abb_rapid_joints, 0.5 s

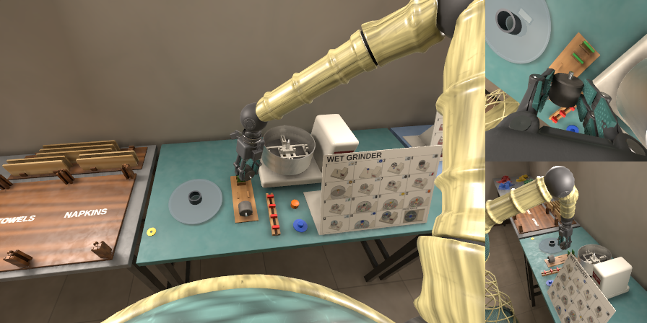R joints 123 25 37 112 -64 -43 35, 665 -88 998, -4 9 -100, 44 -89 -10, 51. Torso joints 764. Base. Camera 130 -11 1613, 68 -8 -72, -12 -99 0
MoveAbsJ [122.7,24.7,36.8,112.2,-63.9,-43.1,34.9], vmax, fine, tool0;
g_MoveTo 51.1;
Set_torso [764.2];
Set_base [0.0,0.0,0.0];

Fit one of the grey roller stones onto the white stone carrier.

MoveAbsJ [122.8,33.0,43.5,104.6,-64.3,-59.4,-12.3], vmax, fine, tool0;
g_MoveTo 42.9;
Set_base [0.2,0.0,0.0];
